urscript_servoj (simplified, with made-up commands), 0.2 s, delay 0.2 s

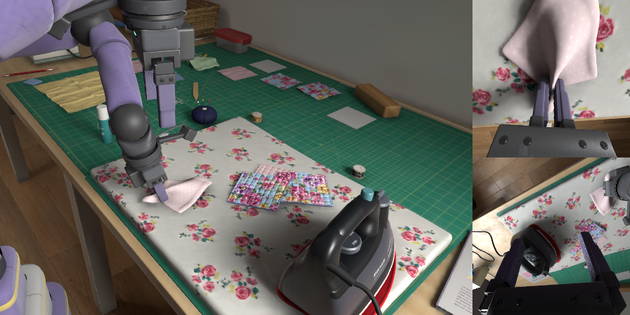R joints 155 45 -121 93 -52 102 -140, 339 -197 330, 0 0 -100, 0 100 0, 68. L joints 108 7 -123 101 -102 61 -73, 366 -12 42, 26 4 -97, 15 -99 0, 6. Torso joints 300. Camera 260 -617 530, 34 77 -55, 93 -37 5
right: servoj([2.6973, 0.7935, -2.1175, 1.6174, -0.9067, 1.7808, -2.4390])
right: rq_move(0)
left: servoj([1.8790, 0.1251, -2.1385, 1.7668, -1.7719, 1.0640, -1.2816])
left: rq_move(231)
set_torso([0.300])

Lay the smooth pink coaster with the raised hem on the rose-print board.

right: servoj([2.6966, 0.7941, -2.1177, 1.6158, -0.9074, 1.7811, -2.4408])
left: servoj([1.8700, 0.1149, -2.1412, 1.7672, -1.7839, 1.0629, -1.2643])
left: rq_move(81)
